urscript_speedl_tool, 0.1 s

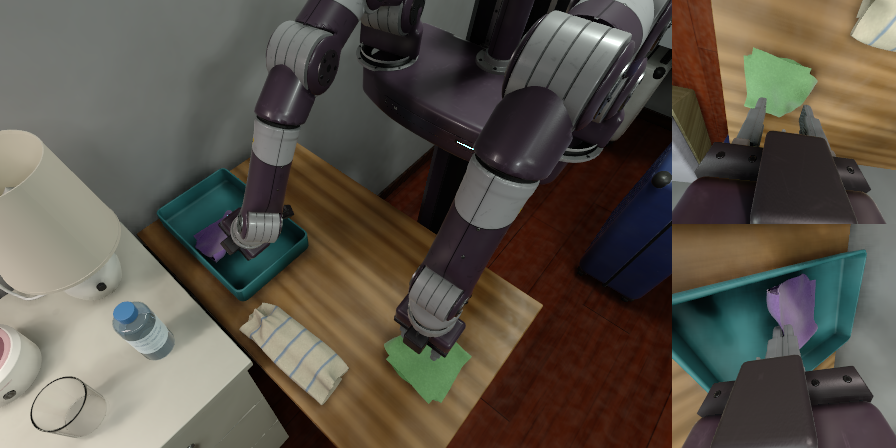R -237 731 504, -43 81 40, -60 -59 54, 3. L 137 684 257, 6 100 7, -76 0 65, 49. Base. Camera 790, -2 80 60, 100 2 0

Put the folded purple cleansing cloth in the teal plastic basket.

speedl(in_tool([-0.004, -0.072, -0.004, 0.01, -0.01, 0.03]), a=5) # right
rq_move(245) # right
speedl(in_tool([0.000, 0.000, 0.000, 0.00, 0.00, 0.00]), a=5) # left
rq_move(122) # left
set_base([0.000, 0.000, 0.00])
